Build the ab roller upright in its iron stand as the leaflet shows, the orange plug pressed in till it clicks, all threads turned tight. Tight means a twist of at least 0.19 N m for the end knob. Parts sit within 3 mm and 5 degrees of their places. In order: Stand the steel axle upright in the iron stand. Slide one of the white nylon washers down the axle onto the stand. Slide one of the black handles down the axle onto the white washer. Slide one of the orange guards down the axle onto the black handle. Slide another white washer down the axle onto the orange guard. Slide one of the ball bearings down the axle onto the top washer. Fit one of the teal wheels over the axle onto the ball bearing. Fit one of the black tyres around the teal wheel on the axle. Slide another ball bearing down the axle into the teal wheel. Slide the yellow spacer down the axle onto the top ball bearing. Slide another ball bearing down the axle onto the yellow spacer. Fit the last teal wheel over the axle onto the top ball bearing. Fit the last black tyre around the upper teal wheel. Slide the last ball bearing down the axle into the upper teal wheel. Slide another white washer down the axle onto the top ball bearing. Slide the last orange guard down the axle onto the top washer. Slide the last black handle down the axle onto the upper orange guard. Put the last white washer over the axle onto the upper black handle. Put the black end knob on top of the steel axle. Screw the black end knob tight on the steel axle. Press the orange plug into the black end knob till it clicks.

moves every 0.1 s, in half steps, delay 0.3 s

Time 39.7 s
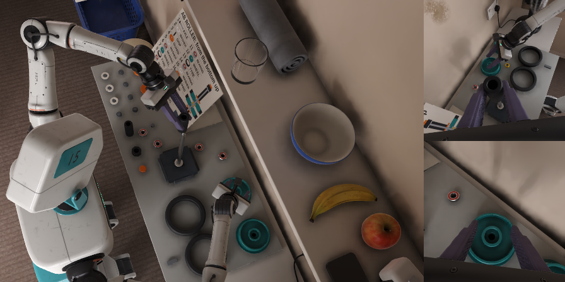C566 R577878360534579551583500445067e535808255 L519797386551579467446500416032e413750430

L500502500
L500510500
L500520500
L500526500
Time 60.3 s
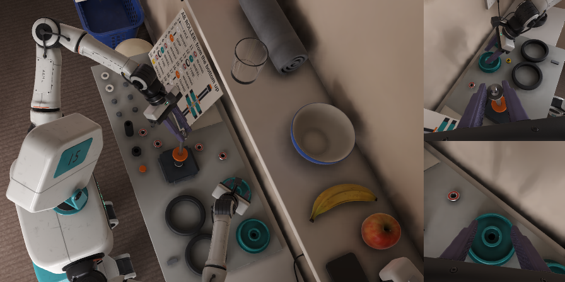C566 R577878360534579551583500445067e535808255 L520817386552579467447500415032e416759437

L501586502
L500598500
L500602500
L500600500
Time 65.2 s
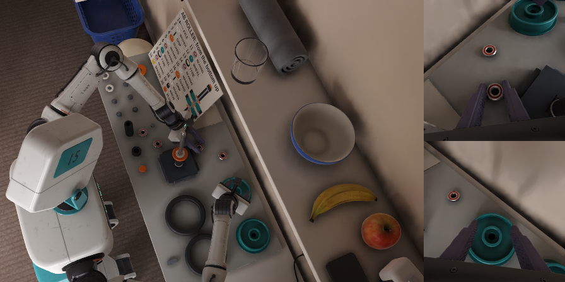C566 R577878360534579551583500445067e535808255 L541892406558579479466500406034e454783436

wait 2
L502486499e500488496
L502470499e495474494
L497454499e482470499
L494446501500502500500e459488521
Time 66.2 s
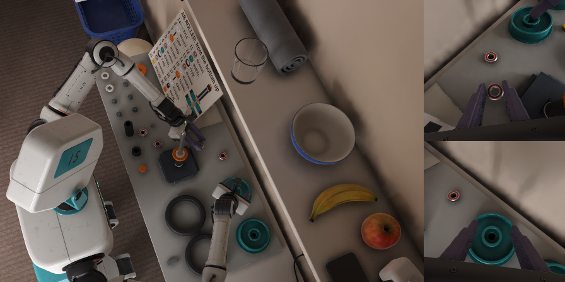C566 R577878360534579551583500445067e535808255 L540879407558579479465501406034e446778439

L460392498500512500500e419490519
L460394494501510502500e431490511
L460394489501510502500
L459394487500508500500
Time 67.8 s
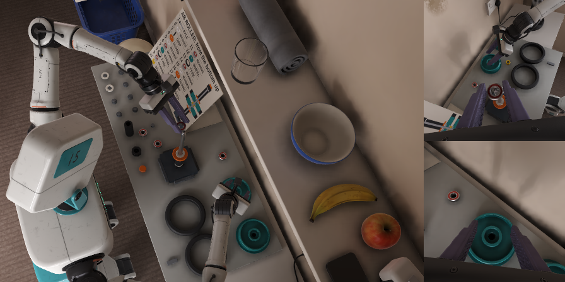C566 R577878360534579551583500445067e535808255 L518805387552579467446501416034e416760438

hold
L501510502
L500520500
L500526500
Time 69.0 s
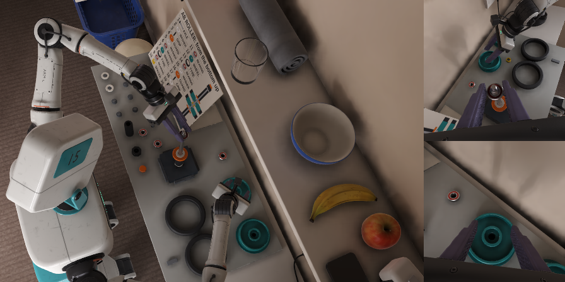C566 R577878360534579551583500445067e535808255 L520826386552579467446501416034e418764441

L500594500
L498576501
L498556501
L498538501
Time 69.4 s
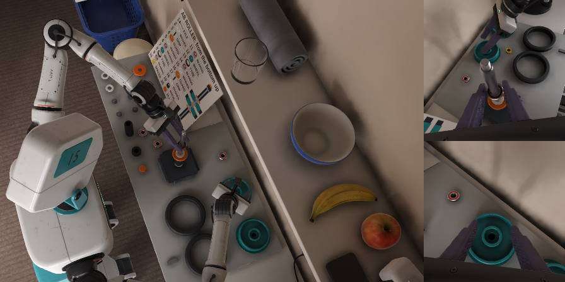C566 R577878360534579551583500445067e535808255 L520845386552579467446500416034e423768442

L500526500500500500513
L500512500
hold
L500500500
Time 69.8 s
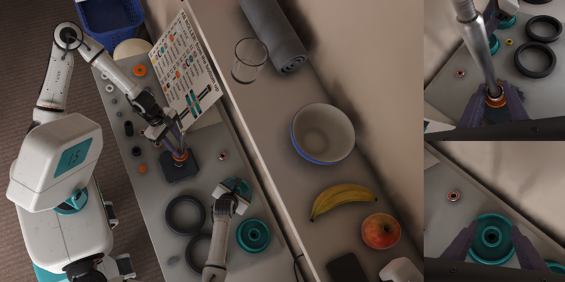C566 R577878360534579551583500445067e535808255 L520857386552579467446500416034e428768442

L500500500
hold
hold
hold
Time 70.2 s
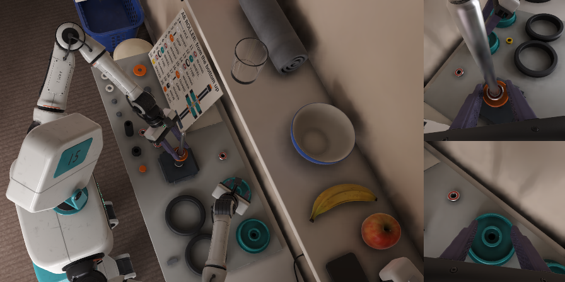C566 R577878360534579551583500445067e535808255 L520858386552579467446500416047e428768442

R500510500 L492488506
R498520501 L482476513
R498532501 L470460520
R498540501 L461454526500502500506
R500534500 L457476530500514500500
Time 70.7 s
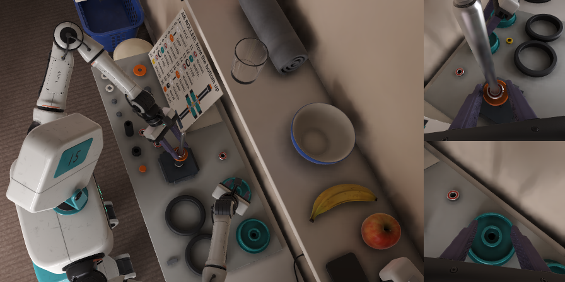C566 R576880360534579551583500445067e535809255 L518855387552579467446500416047e424769443

R500520500500500500460 L458510534499528503500
R500510500500500500460 L463546536499542503500
R500504500500500500460 L466570537500552500500
L463584540500560500500
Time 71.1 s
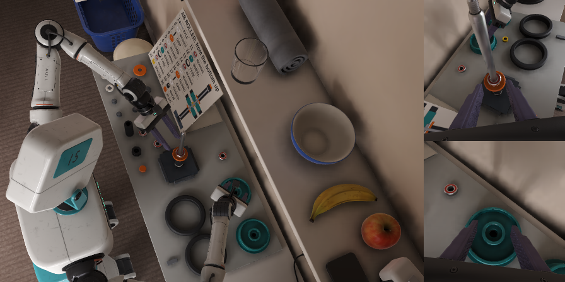C566 R576887361534579551583500445067e535813256 L508852395547579459434500424053e409779448

R500500500500500500460 L461590541500562500500e542522505
R500500500500500500490 L466590537502556499500e556500499
R500500500500500500490 L474584529502544499500e566496495
R500500500500500500490 L484564518502526499500e552498494
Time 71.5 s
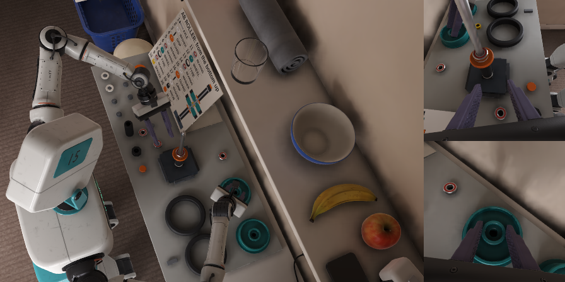C566 R576887360534579551583500445048e535813256 L501868402527578444411499455053e412789451

L493542510502510499500e532494494
L499520503
hold
hold
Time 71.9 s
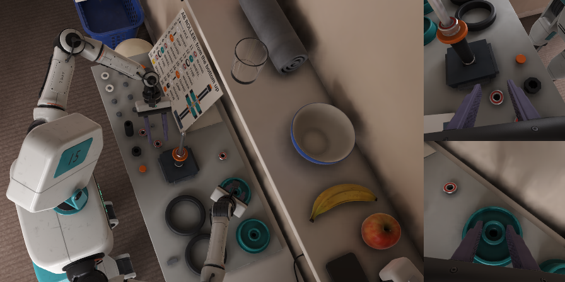C566 R576887360534579551583500445048e535813256 L497883407515578440403500475053e423789450

hold
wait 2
R500486500
R500468500
R495442502e502468495
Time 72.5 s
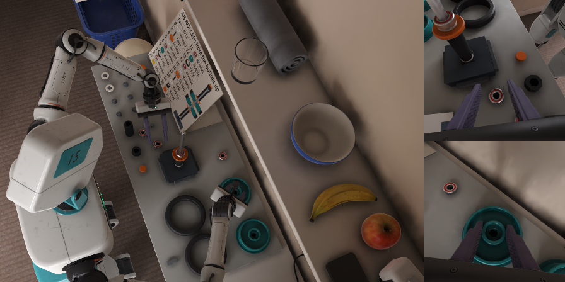C566 R576887360534579551583500445048e535813256 L497883407515579440403500475053e424788450

R484426503500496500500e501456488
R469412503500492500500e501454482
R455406502500490500500e497456477
R449400503500490500500e496452480 L500500500
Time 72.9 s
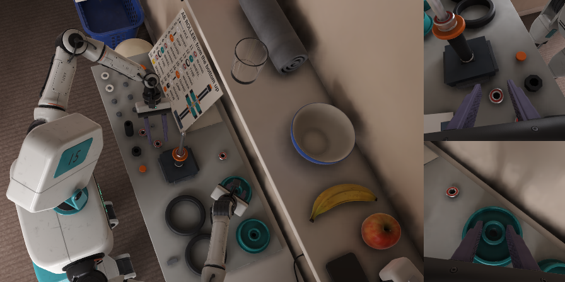C566 R575876361534579551584500445048e535807254 L497883407515579440403500475053e424788450

R447402504500488500500e494452487
R448400506500488500500e493454490
R447402504501488502500e492456492
R446402507501488502500e491454495
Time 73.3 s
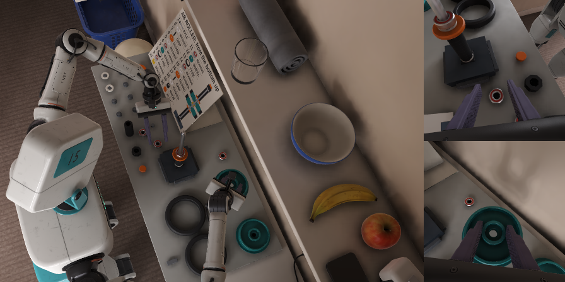C566 R565858361530579554587499451048e534797250 L497883407515579440403500475053e424788450

R447402508500488500500e491454504
R445402514500488500500e491454509
R446402515500490500500
R446404515500490500500
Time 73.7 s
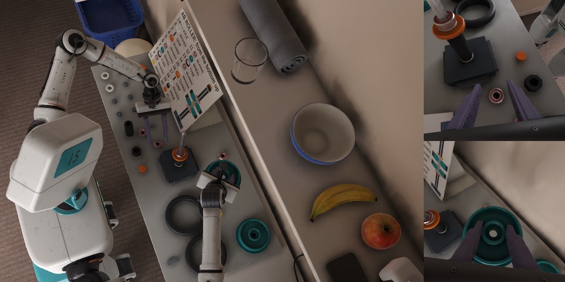C566 R554836362525579556591500459048e532787249 L497883407515579440403500475053e424788450

R443406519500488500500
R441410524500486500500
R438416532500486500500
R431438551502484499500
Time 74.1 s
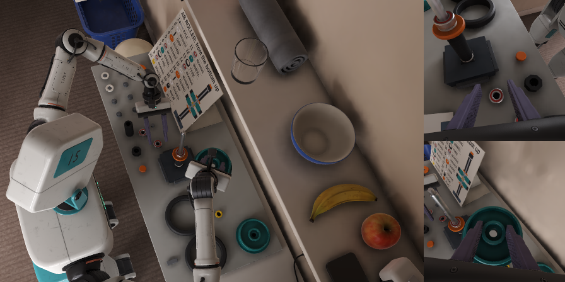C566 R542815365521579558594500467048e530777254 L497883407515579440403500475053e424788450

R427462567502482499500
R436486572501484502500
R452502569501486502500e490490561
R475514553
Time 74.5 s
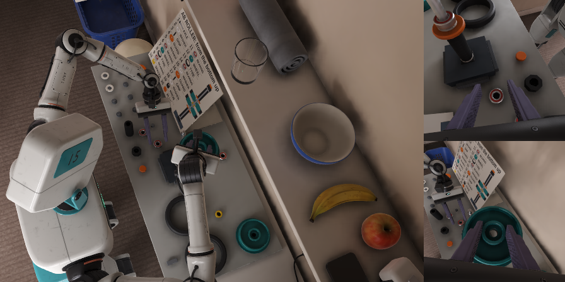C566 R525799376513579560598499480048e527769265 L497883407515579440403500475053e424788450

R493516534502498499500 L500500500
R500510515
R502504504
hold
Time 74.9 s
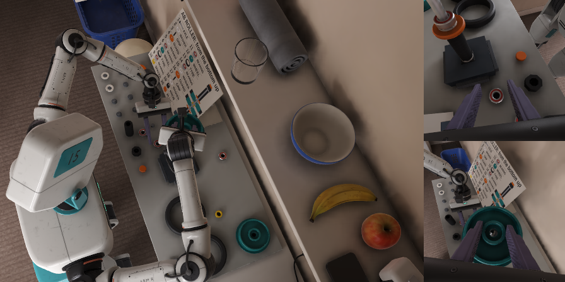C566 R518801388508579561599500486048e526769276 L497883407515579440403500475053e424788450

hold
R500510500
R500522500
R500530500
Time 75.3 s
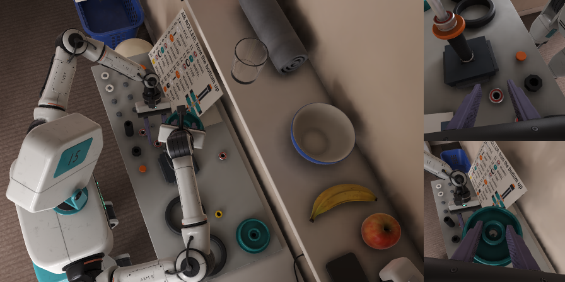C566 R518801389508579561599500486048e526769276 L497883407515579440403500475053e424788450

R502530499
R500528500500498500500
R497524499
R499514498
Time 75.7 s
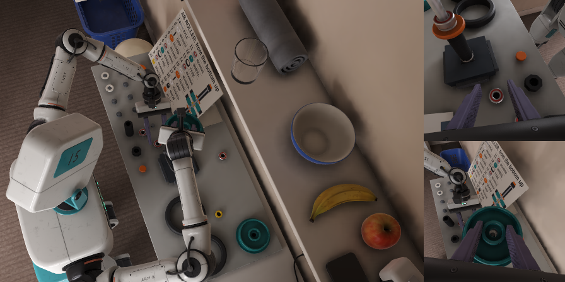C566 R518806389509579561599500486048e527771276 L497883407515579440403500475053e424788450

hold
R500500500
hold
R500502500
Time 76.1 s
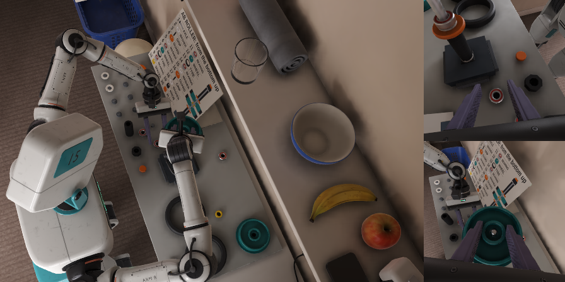C566 R518811388508579561599500487048e528773275 L497883407515579440403500475053e424788450

R500514500
R500530500
R500556500
R502578499
R502592499
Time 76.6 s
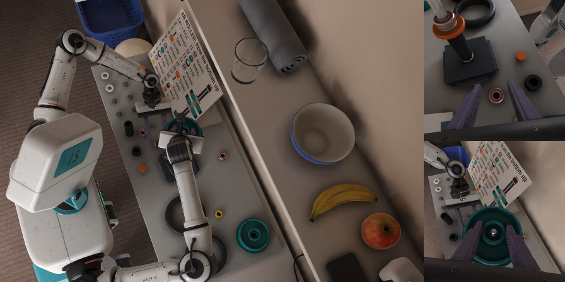C566 R518816389508579561599500487048e529774275 L497883407515579440403500475053e424788450

R500596500
R497594499
R499588498e508534503
R499570498e505524502
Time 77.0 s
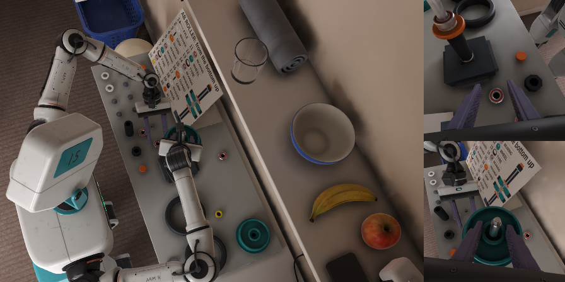C566 R519834389508579561599500487048e532783275 L497883407515579440403500475053e424788450

R500548500
R500532500
R500522500
R497512499
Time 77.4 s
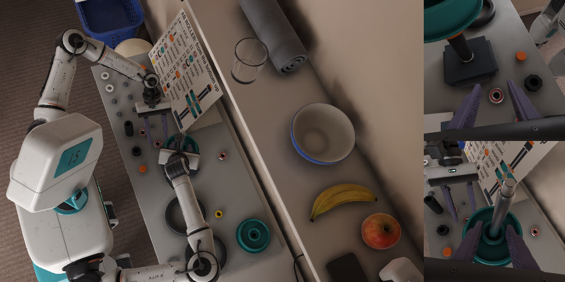C566 R518849389508579561599500487048e533789275 L497883407515579440403500475053e424788450

hold
hold
hold
R500500500500500500513
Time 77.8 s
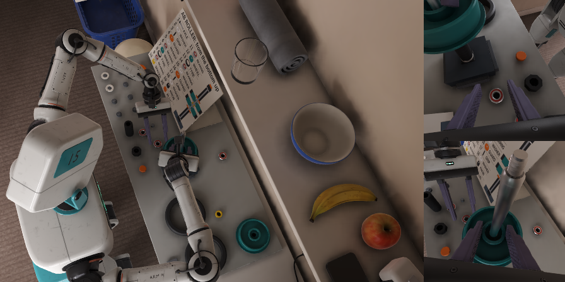C566 R518853389508579561599500487048e534791276 L497883407515579440403500475053e424788450

hold
hold
hold
hold
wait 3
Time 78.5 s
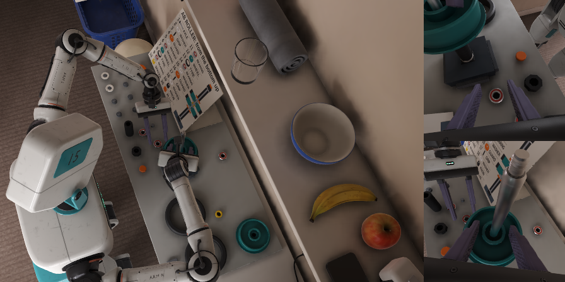C566 R518853389508579561599500487061e533791276 L497883407515579440403500475053e424788450

R500488489
R498472475
R497456458
R499452444500500500474
R513478431500498500500
R530512425500496500500
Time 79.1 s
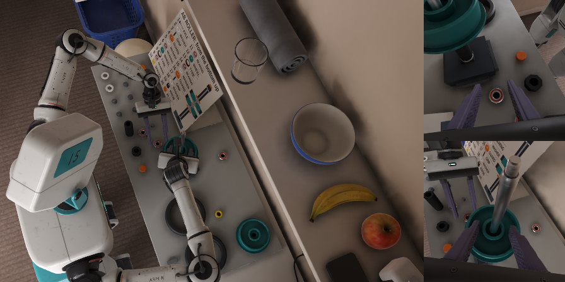C566 R518847383508579561599500487061e534788270 L497883407515579440403500475053e424788450

R542544422498494501500e498530411
R548558422498494501500e492536414
R550564421500494500500e486540410
R552564420500494500500
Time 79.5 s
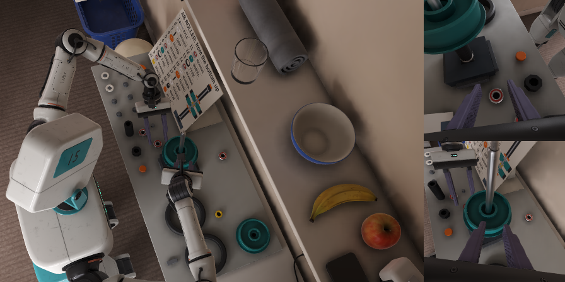C566 R524848367507579561599500489035e534791252 L497883407515579440403500475053e424788450

R551564418498494501500
R552564420498494501500
R547564429500496500500
R539566439500496500500
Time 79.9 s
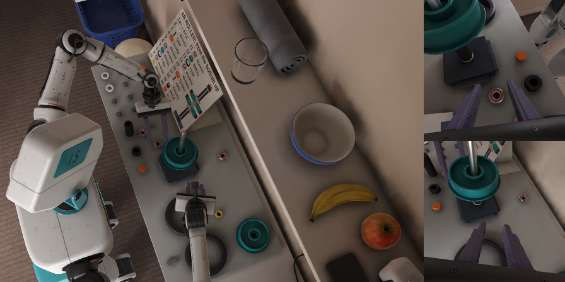C566 R536864347503579562600500495035e530800233 L497883407515579440403500475053e424788450

R525558463
R511542484
R503522497
hold
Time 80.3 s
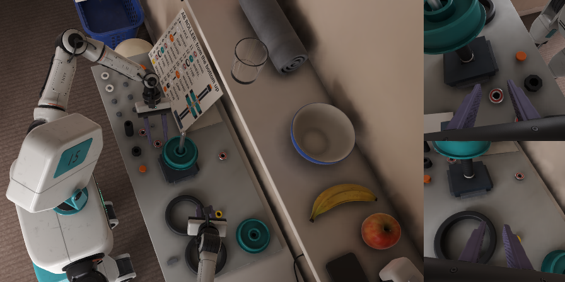C566 R543876337502578562600500497035e525807224 L497883407515579440403500475053e424788450

hold
hold
R498510501
R498522501
R500534500e504508509
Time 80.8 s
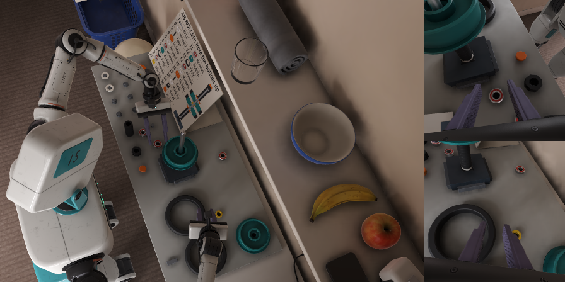C566 R544879336502579562600500497035e525808224 L497883407515579440403500475053e424788450

R500538500e504510509
R498532501e504508509
R500522500500500500465e502506505
R502510499e500504500
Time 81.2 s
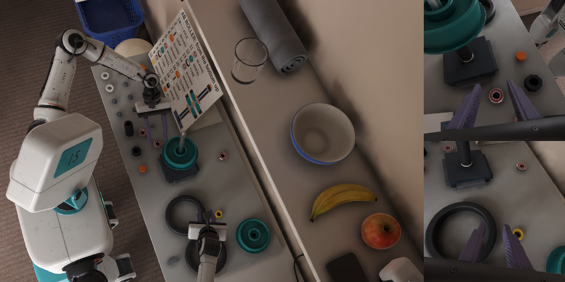C566 R544884336502579562600500497035e525810225 L497883407515579440403500475053e424788450

R499504498
hold
R500500500
hold
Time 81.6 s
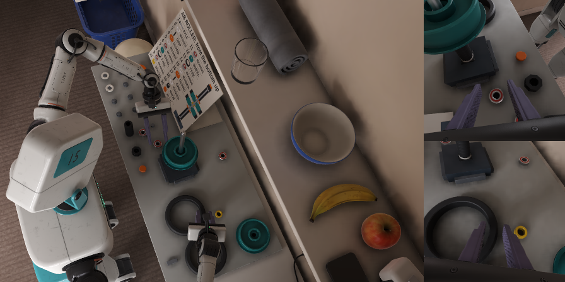C566 R544888336502579562600500497035e526811226 L497883407515579440403500475053e424788450

hold
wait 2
R500484500
R501466502
R500442504500498500500
